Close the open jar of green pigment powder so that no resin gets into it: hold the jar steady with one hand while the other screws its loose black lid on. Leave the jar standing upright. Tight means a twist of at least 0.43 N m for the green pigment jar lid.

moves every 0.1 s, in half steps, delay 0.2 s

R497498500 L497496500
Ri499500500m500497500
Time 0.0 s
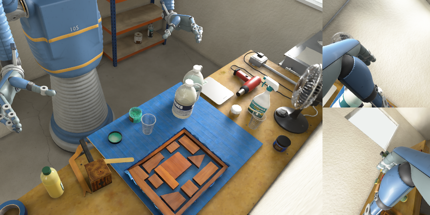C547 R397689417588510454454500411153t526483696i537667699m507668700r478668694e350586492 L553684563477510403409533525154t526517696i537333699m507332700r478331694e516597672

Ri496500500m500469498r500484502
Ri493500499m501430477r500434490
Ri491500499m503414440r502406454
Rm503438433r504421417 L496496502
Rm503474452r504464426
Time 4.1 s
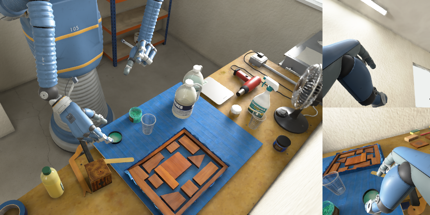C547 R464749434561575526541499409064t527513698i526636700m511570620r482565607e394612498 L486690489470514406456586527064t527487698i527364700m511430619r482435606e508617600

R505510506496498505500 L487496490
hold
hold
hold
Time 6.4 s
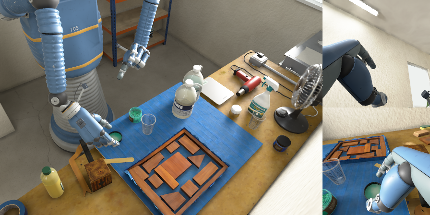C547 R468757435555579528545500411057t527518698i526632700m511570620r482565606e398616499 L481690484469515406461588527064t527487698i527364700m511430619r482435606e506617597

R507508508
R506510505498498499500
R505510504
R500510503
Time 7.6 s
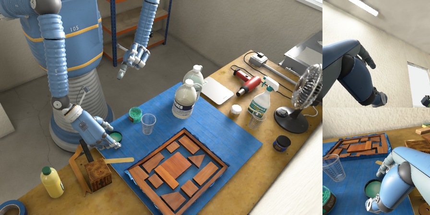C547 R470762436555579528546500411057t528518698i527631700m511570620r482565606e399621497 L481690484469515406461588527064t527487698i527364700m511430619r482435606e506617597

R499496504
Rt498501500
hold
Rt499509500i500492500
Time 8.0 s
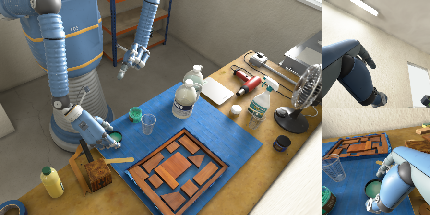C547 R470762436555579528546500411057t527518698i527632700m511570620r482565606e399620498 L481690484469515406461588527064t527487698i527364700m511430619r482435606e506617597

Rt500512500i500488500
Rt500512500i500488500
Rt500510500i500495500
Rt499501500
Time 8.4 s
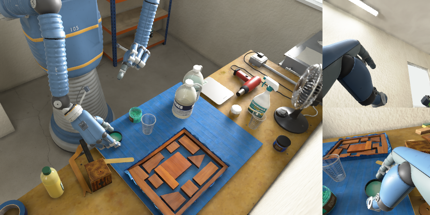C547 R470762436555579528546500411044t527526698i527622700m511570620r482565606e399620498 L481690484469515406461588527064t527487698i527364700m511430619r482435606e506617597

Rt500507499i501491499m500500496r500500496
Rt500513498i502484498m500499495r500500495
Rt500515498i502483498m500499495r500500495
Rt500519497i502480497m500500495r500500495
Rm500500495r500501495
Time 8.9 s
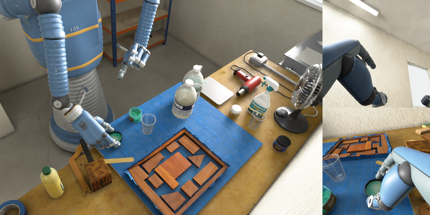C547 R470762436555579528546500411042t527527698i527621700m511570615r482565602e399620498 L481690484469515406461588527064t527487698i527364700m511430619r482435606e506617597

Rm500500495r500501495
Rm500500495r500501496
Rm500500495r500501496
Rm500500495r500501496
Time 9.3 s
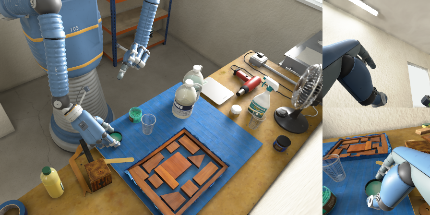C547 R470762436555579528546500411041t527528698i526620700m511570609r482566596e399620498 L481690484469515406461588527064t527487698i527364700m511430619r482435606e506617597

R500496503m500501496r500501496
R500486503
R499474502501500498500m500502498r500502498 L498498499
R499456502506500495500 L496498495
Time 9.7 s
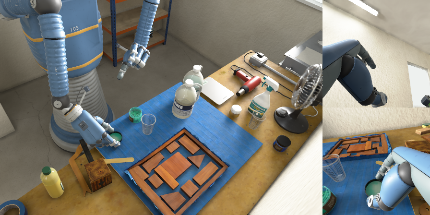C547 R470762436555579528546500411042t527528698i526620700m511570603r481567591e399620498 L481690484469515406461588527064t527487698i527364700m511430619r482435606e506617597

R497444500514498491500 L495498494
R497438498524494485500e433486442 L494498491
R496438495532492481500 L493500490
R494442495537490478500 L494500488
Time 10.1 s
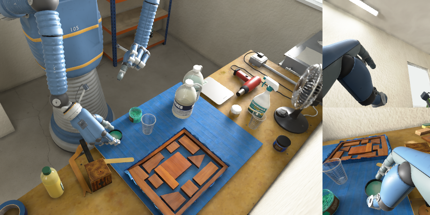C547 R470756436557576532546502411042t527528698i526620700m511572602r481569590e393615495 L481690483469515406461588527064t527487698i527364700m511430619r482435606e505617597

R495444496539490474500 L494500488
R494446501540490473500 L494498488
R495448506540490473500 L494500491
R494448511540490473500 L494500491
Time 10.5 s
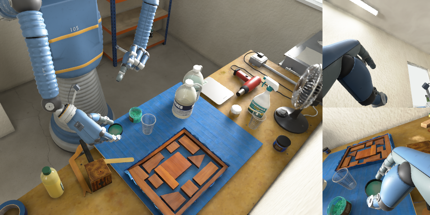C547 R470746437563560549551514415042t527528698i526620700m511572602r481569590e380616483 L480690481469515406461588527064t527487698i527364700m511430619r482435606e505618595

R495450514539490474500 L496500492
R496450515539490474500 L496498492
R498450516539490474500 L497498490
R498450516540490473500 L497498490
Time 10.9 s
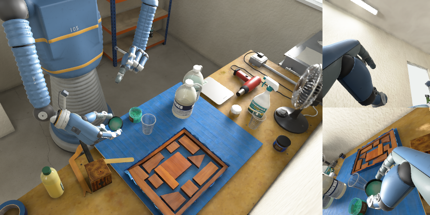C547 R470737439568537564559525423042t527528698i526620700m511572602r481569590e372621475 L479691478469515406461588527064t527487698i527364700m511430619r482435606e504619594

R498450516540490473500 L497500490
R500452517540490473500 L494500491
R500452517539490474500 L494500491
R501452518539490474500 L494498491
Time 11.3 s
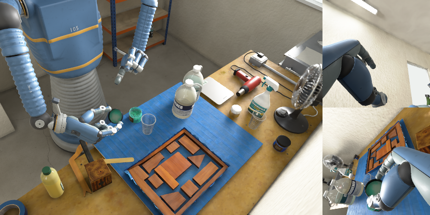C547 R470727442567511573567532433042t527528698i526620700m511572602r481569590e367629469 L479691476469515406461588527064t527487698i527364700m511430619r482435606e503620593

R501452518539490474500 L496498489
R503452520539492474500 L496498492
R503452520541492476500 L496500492
R502450521542492474500 L496500492
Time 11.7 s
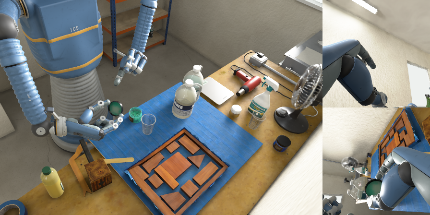C547 R470718444562485577576535445042t527528698i526620700m511572602r481569590e364637465 L478692474469515406461588527064t527487698i527364700m511430619r482435606e503621592

R503450522539490474500 L496500489
R503450522539490474500 L496498489
R503452522539490474500 L497498490
R502454524539490474500 L496500492
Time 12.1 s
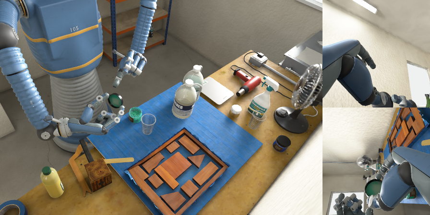C547 R470709447554459573584535458042t527528698i526620700m511572602r481569590e363645463 L477692472469515406461588527064t527487698i527364700m511430619r482435606e502622590

R503454522538492476500 L496500492
R503462520530494480500 L495498494
R504470515522494487500 L498498496
R502482511
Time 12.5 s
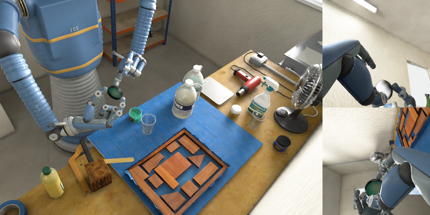C547 R470700450543437564590531470042t527528698i526620700m511572602r481569590e363651462 L476693470469515406461588527064t527487698i527364700m511430619r482435606e501623589

R500490507505498496500
hold
hold
hold
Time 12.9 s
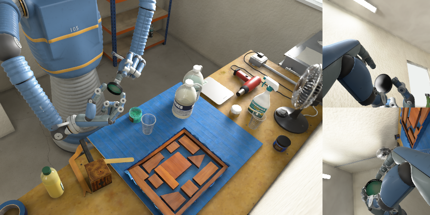C547 R470697451539430560592529474042t527528698i526620700m511572602r481569590e364652462 L476693469469515406461588527064t527487698i527364700m511430619r482435606e501623589

hold
hold
R501496506
R502496507
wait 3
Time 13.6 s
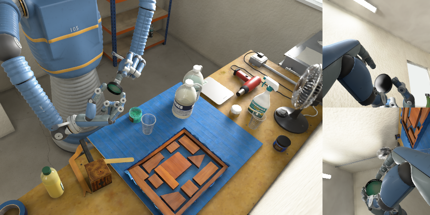C547 R470698451539430560592528474042t527528698i526620700m511572602r481569590e364652462 L476693469469515406461588527064t527487698i527364700m511430619r482435606e501623589

hold
L494498491t500494500i500505500
L491500476
L484504458t500494500i500505500
L483504450t500499500i500501500
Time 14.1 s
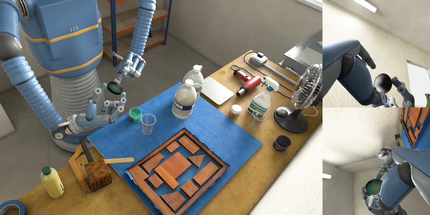C547 R470697451539430560592528474042t527528698i526620700m511572602r481569590e364652462 L476693467469515406461588527059t527483698i527367700m511430619r482435606e501623588

L485504456t500492500i501509500m500500498r500500498
L489502472t500498500i500503500m500500501r500500501
L494500488t500491500i501509500m500500499r500500499
Lt499502500i499497500m500500501r500500501
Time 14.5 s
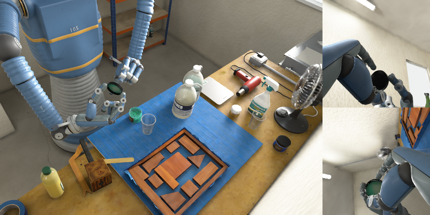C547 R470698451539430560592528474042t527528698i526620700m511572602r481569590e364652462 L473694459469515406461588527049t527477698i527374700m511430619r482435605e498627584

hold
hold
hold
hold
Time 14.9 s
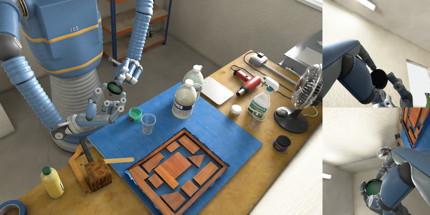C547 R470697451539430560592528474042t527528698i526620700m511572602r481569590e364652462 L473694458469515406461588527052t526479698i526371700m511430619r482435606e498627583

Lt500490500i500509500
Lt500487500i500512500
Li500512500
Lt501497499i501504499m500500499r500500499
Lt501489498i502512498m500500495r500500496
